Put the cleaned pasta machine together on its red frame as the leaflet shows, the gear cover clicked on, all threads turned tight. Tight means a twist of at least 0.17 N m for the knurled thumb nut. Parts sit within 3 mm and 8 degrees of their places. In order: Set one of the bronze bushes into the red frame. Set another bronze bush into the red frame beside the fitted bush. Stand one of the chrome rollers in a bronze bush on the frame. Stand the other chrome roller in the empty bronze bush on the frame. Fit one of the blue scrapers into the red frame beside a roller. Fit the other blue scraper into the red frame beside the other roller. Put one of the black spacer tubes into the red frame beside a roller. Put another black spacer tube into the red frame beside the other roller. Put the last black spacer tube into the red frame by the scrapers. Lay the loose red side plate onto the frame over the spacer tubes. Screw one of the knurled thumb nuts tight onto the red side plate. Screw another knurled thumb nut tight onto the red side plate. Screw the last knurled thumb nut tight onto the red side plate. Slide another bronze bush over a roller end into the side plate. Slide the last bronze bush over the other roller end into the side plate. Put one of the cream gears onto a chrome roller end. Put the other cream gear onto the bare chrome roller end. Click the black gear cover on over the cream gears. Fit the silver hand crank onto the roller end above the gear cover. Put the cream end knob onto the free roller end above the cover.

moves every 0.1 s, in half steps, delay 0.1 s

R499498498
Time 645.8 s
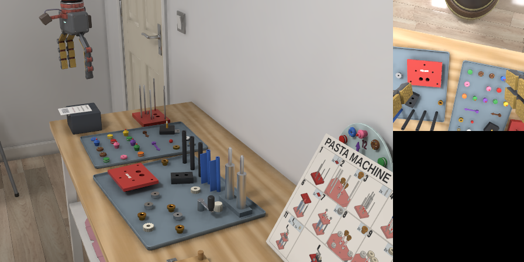C522 R415609626499600500441500581132e332480600

R504494491
R514490479500502500500
R526484461500504500500
R539480444500506500500
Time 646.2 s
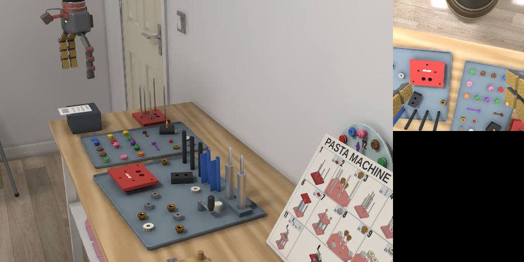C522 R418607622499600500443500582132e333480599

R550478430500508498500
R559474420500508498500
R563470413498508500500
R565470411498510500500
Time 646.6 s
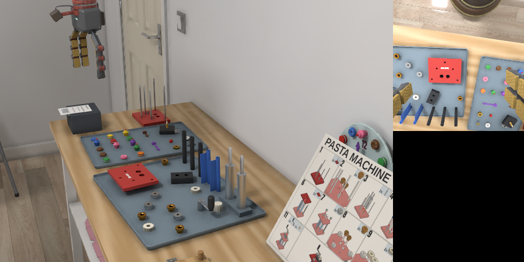C522 R430602606499600501447499585132e339482595

R565470411499510498500
R564470411499508498500
R558470418498508500500
R551474426498508500500
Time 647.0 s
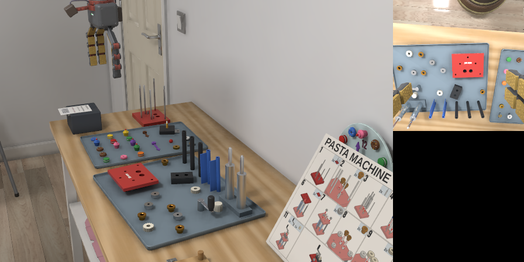C522 R444597587499600501453499588132e348484589

R544478441497506497500
R532482456497504497500
R515488475498504500500
R504492491
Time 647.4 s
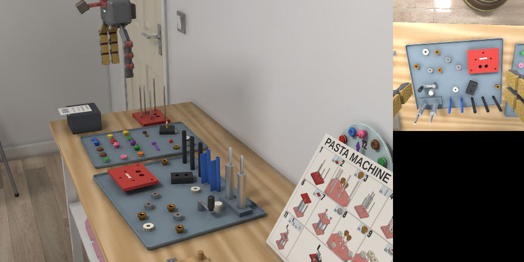C522 R452593577499600501456499590132e354487586

hold
hold
hold
hold
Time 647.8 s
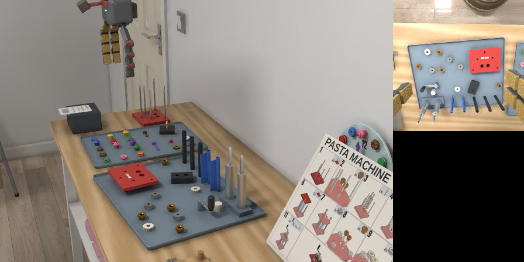C522 R452593577500600500457500590132e354487586

hold
R494494500
hold
hold
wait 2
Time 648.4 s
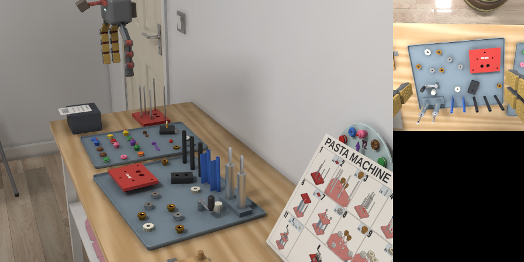C522 R452593577500600500457500590132e354487586

B502500500
B509499500
B518498500
B527497500
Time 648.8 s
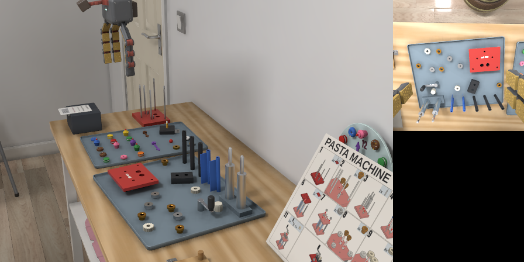C522 R453593578500600500457500590132e355487587

B532496500
B533496500
B531496500
R489492495500500498500 B527497500
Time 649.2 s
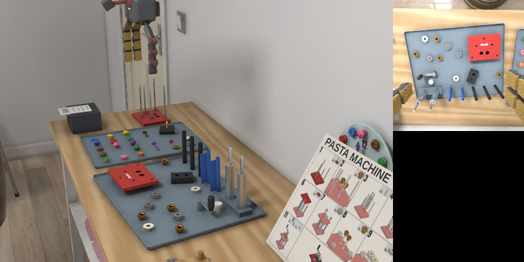C522 R468594586499600500457500590132e369487594

B519498500
B509499500
hold
hold
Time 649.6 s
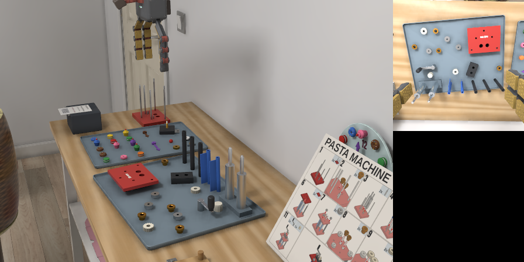C522 R472593587500600500457500590132e372486597

R498496501
hold
hold
hold
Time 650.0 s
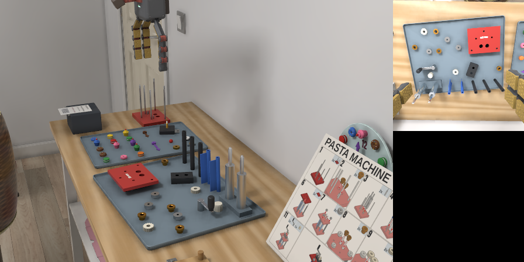C522 R472593588500600500457500590132e373487597

hold
hold
R497506497500506500460
R500520494500512500460
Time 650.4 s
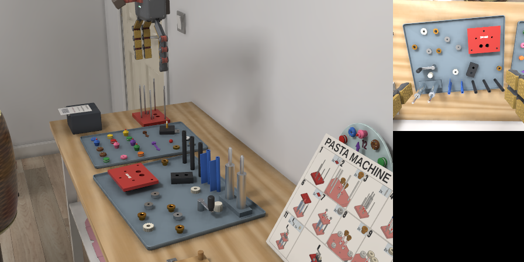C522 R472594587500600500458500591132e373487597

R502534490500518500460
R505540489500524500500
R504544484500530500500
R505544481500534498460
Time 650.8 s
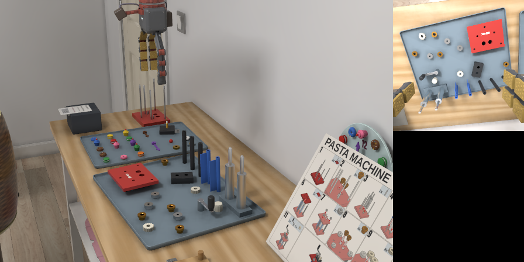C522 R473603585499600500475500597120e378490595

R505544479500536498460
R505544479500536500460
R505542481500536500460
R507542481499536498460
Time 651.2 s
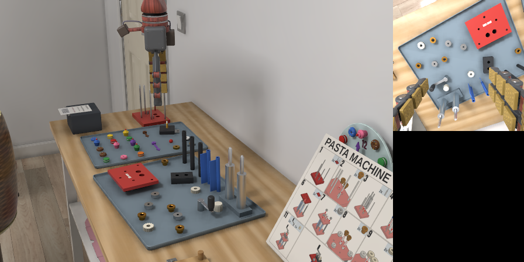C522 R475613580499600501502499600083e383494593

R507540479499536498460
R505542479500536500460
R507544479500538500500
R507546479500538498500
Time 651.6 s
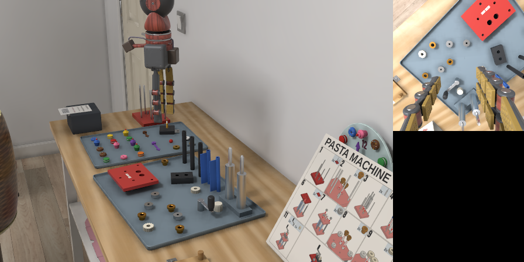C522 R477623575499600500530500596047e389498590

R505552481500536498500
R505556481500536500500
R507568479500538500500
R507580479499536498500
